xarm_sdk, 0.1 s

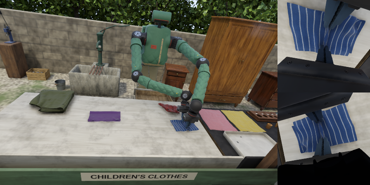R 949 149 828, 43 0 -90, 2 -100 0, 3. L 1025 153 826, -2 -1 -100, -2 100 -1, 4. Base. Camera 1838 -406 1565, -86 14 -48, 9 99 12
right.set_servo_cartesian([949.1, 149.5, 828.0, 179.7, -25.2, 1.2])
right.set_gripper_position(25)
left.set_servo_cartesian([1024.9, 152.9, 825.5, -179.7, -1.4, -179.0])
left.set_gripper_position(27)
base.move(0.0, 0.0, 0.0)

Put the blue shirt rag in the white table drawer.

right.set_servo_cartesian([946.6, 149.7, 848.7, 179.9, -24.4, 1.1])
right.set_gripper_position(35)
left.set_servo_cartesian([1023.8, 152.9, 847.8, -179.6, -1.5, -179.0])
left.set_gripper_position(0)
